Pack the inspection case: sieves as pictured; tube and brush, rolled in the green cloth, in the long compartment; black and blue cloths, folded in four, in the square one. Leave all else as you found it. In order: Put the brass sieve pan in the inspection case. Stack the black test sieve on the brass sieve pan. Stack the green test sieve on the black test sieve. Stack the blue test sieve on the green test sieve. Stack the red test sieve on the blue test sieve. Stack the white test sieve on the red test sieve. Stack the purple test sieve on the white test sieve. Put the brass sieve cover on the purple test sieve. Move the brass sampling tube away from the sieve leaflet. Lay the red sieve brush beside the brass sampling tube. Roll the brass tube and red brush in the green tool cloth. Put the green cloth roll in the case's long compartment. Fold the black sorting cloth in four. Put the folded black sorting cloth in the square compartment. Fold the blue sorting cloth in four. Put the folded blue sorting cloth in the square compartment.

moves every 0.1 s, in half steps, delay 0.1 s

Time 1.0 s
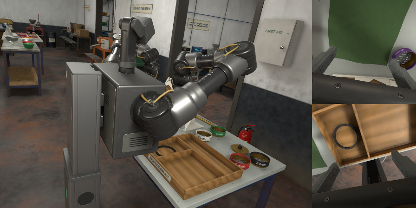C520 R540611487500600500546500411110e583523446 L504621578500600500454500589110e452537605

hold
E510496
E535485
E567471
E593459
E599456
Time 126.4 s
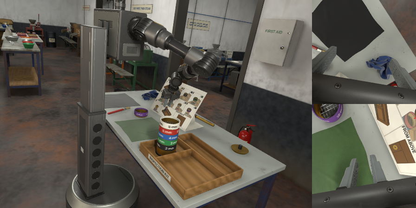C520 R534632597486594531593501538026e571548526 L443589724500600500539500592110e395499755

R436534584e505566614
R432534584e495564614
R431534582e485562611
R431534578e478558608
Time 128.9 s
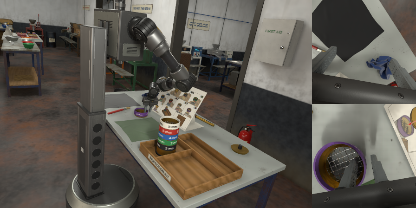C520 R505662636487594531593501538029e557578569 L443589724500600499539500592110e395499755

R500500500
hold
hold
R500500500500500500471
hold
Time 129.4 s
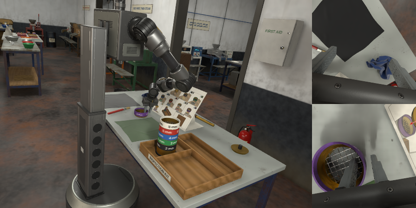C520 R505662636487594531593501538029e557579568 L443589724500600499539500592110e395499755

hold
hold
hold
hold
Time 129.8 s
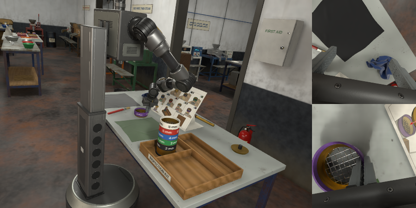C520 R505662636487594531593501538003e557579568 L443589724500600499539500592110e395499755

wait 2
R502480498
R504458497
R509428493
R512414485e537456509
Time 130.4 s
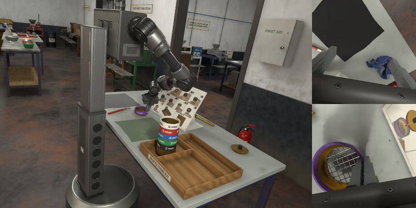C520 R506655635487594532593500538003e560576568 L443589724500600499539500592110e395499755

R525410475e544444500
R539420463e549440480
R558436445e547440446
R569450432e545440417
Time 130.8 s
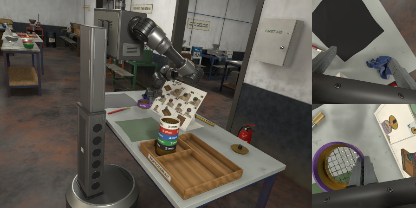C520 R511640630487594532593500538003e566568567 L442589724500600499539501592110e395499755

R576456425e538438396
R576458425e528436391
R577456423e519434386
R574458425e511432386
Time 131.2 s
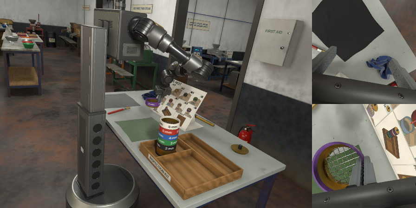C520 R526632616487594531593500538003e574556549 L443589724500600499539500592110e395499755

R573456423e501430385
R569456420e493428388
R565456418e482430391
R561456417500502500500e474430394
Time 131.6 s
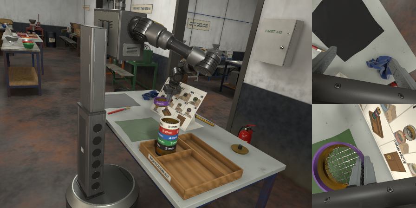C520 R540623600487594531593500538003e574542527 L443589724500600499539501592110e395499755

R558454415
R554452410500504500500
R550452410
R546452409500504500500
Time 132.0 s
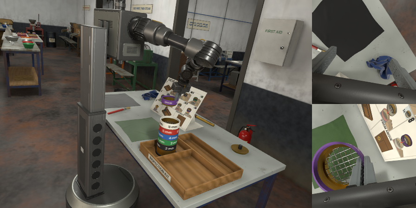C520 R552613581488594532593500536003e565525502 L443589724500600499539501592110e395499755

R545452407
R541452405500504500500
R535454406
R529456405
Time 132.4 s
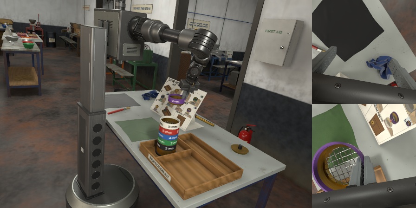C520 R559605565488594532594500534003e555516490 L443589724500600499539501592110e395499755

R517462403500502500500
R505466402500504500500e420460449
R491474400e417466455
R481478399498504502500
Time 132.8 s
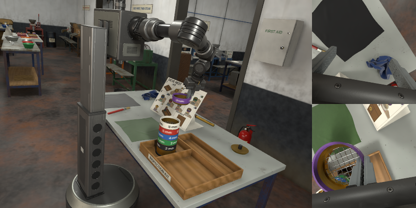C520 R562597546489594533595500532003e541507479 L443589724500600499539501592110e395499755

R467484395
R459488398500504500500
R453492397
R453494401500502500500
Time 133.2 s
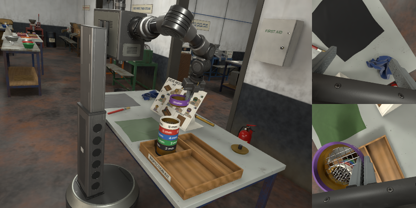C520 R556595526490594533595500530003e523499471 L443589724500600499539500592110e395499755

R458508418498502502500e441478488
R469522445e465496491
R480534471
R488536486
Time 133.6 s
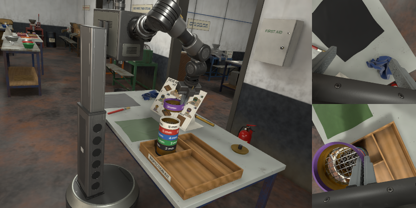C520 R548597512490594532596500529003e510494468 L442589724500600499539500592110e395499755

R494524497
hold
R500498500
hold
